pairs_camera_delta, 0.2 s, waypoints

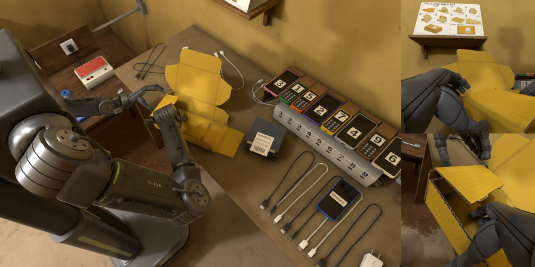R -98 -18 973, 4 64 77, 16 -77 62, 81, tips 13 -7 104, 18 90 104, 3 97 103, -10 91 102, -23 88 86. L -169 -136 990, 90 34 28, -39 91 15, 62, tips 15 -2 103, 18 -77 105, 3 -77 105, -10 -77 102, -23 -78 91. Base. Camera 1668, -9 -54 -84

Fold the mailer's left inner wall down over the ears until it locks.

R: position x=-1 y=+15 z=+8 rotation rx=-4.1 ry=-0.7 rz=+1.1 grip=-8 thumb thumb_x=+0 thumb_y=+1 thumb_z=+0 index index_x=+0 index_y=+0 index_z=+0 middle middle_x=+2 middle_y=-35 middle_z=+3 ring ring_x=+0 ring_y=+0 ring_z=+0 little little_x=+0 little_y=+0 little_z=+0 | L: position x=+1 y=-1 z=+1 rotation rx=-0.3 ry=-0.1 rz=+0.0 grip=-3 thumb thumb_x=+0 thumb_y=-3 thumb_z=+1 index index_x=+0 index_y=+0 index_z=+0 middle middle_x=+0 middle_y=+0 middle_z=+0 ring ring_x=+0 ring_y=+0 ring_z=+0 little little_x=+0 little_y=+0 little_z=+0 | base forward=+0 left=+0 turn_left=+0.0
